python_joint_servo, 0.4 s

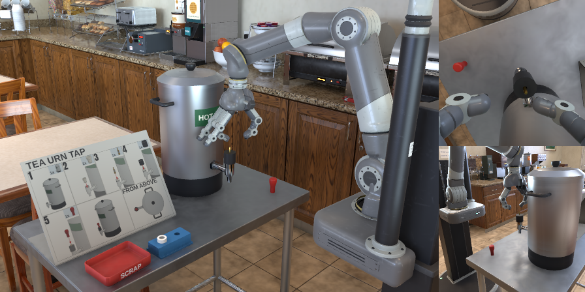R joints 1 14 12 98 -25 80 -86, 564 86 238, 0 1 -100, 26 97 1, 52, tips 0 -39 162, 30 119 162, 0 37 164, -30 119 162. Torso joints 674. Camera -553 1044 759, 73 -58 -35, -62 -78 0
arm.servo_j([0.017, 0.245, 0.211, 1.715, -0.442, 1.397, -1.502])
arm.gripper.move(0.052)
arm.move_thumb(0.000, -0.039, 0.162)
arm.move_index(0.030, 0.119, 0.162)
arm.move_middle(0.000, 0.037, 0.164)
arm.move_ring(-0.030, 0.119, 0.162)
torso.move(0.674)

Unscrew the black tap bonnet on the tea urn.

arm.servo_j([-0.045, 0.298, 0.193, 1.718, -0.432, 1.331, -1.201])
arm.gripper.move(0.053)
arm.move_thumb(0.000, -0.039, 0.161)
arm.move_index(0.030, 0.124, 0.157)
arm.move_ring(-0.030, 0.124, 0.157)
